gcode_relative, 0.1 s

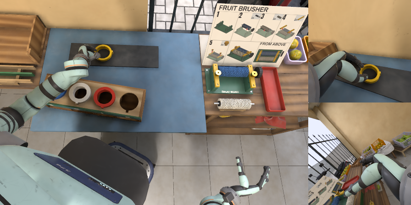R 337 -416 253, 98 19 -6, 19 -98 -5, 81, tips 13 -10 103, 18 89 104, 3 89 105. L 485 323 119, 57 -22 -79, -37 -93 -2, 21, tips 13 -23 105, 18 -56 105, 3 -56 105. Base. Camera 162 -100 896, 30 10 -95, 48 -88 6

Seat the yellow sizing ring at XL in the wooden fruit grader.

T2 G91 G1 X11.7 Y12.2 Z-9.6 A-0.2 B0.3 C3.8 S20.8
